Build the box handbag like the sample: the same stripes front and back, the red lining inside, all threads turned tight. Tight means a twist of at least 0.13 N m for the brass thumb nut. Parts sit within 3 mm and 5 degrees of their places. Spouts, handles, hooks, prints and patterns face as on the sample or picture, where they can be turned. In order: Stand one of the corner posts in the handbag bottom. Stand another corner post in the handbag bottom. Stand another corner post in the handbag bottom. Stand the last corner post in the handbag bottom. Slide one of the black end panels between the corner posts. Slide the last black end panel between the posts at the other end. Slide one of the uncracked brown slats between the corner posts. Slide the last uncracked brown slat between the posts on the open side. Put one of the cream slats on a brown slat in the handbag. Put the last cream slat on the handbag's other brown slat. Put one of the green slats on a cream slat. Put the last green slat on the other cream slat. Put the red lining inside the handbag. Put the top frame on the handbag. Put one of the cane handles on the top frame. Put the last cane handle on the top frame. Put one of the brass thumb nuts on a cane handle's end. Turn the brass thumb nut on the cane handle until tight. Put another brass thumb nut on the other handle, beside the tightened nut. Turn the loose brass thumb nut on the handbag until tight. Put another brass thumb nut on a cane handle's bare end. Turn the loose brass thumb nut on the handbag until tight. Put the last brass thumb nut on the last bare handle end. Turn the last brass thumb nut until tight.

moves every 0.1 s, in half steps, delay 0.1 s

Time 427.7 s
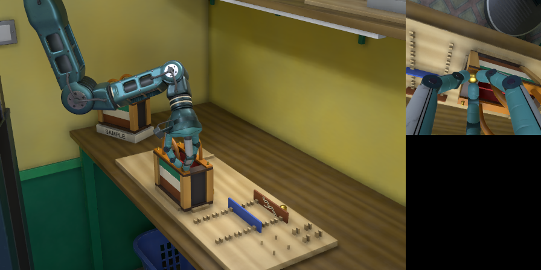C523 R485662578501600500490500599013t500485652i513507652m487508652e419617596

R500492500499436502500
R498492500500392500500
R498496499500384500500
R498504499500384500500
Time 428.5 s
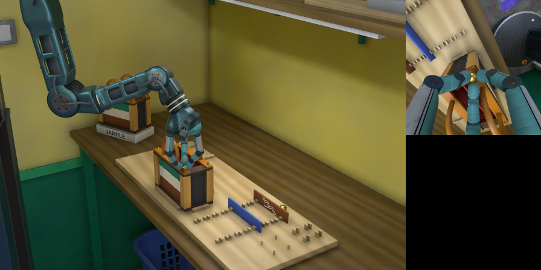C523 R485662578500600500419500558012t500487651i513507653m487507652e408619595

R500510502500620502500t500498501
R500506502499622502500
R500500500499606502500t500498502
R500496500499524502500t500498502
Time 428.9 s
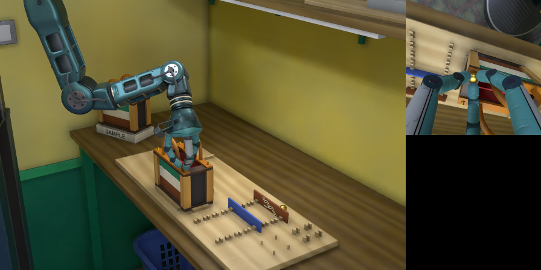C523 R485662578501600500490500599012t500486652i513507653m487507652e420617596

R500494500499436502500
R498494500500394500500t500498501
R498496499500384500500
R498502499500382500500t500500499
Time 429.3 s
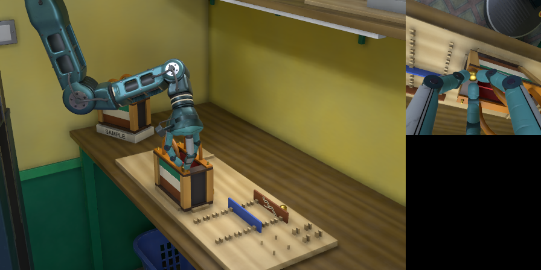C523 R485661579499600501448499585014t500484653i513507653m487507652e411619595

R501504498500390498500t500501499
R504504499499432496500
R502502500500474498500t500501500
hold
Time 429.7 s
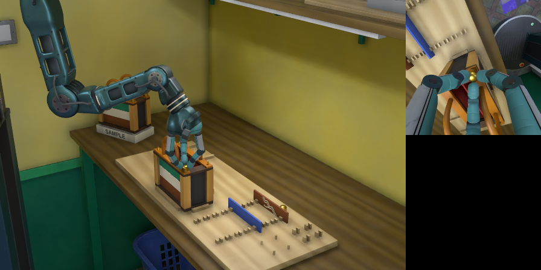C523 R485661578500600500408500538013t500485652i513507653m487507652e405620594

hold
hold
hold
R498508500500550502500
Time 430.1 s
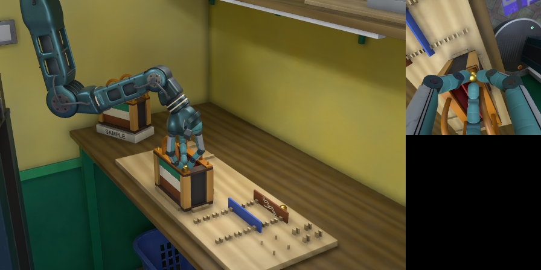C523 R485661578500600500407500537013t500485653i513507653m487507652e405620594

R499514502500598502500
R500512502500616500500
R500508500498618500500
R500504500499620502500
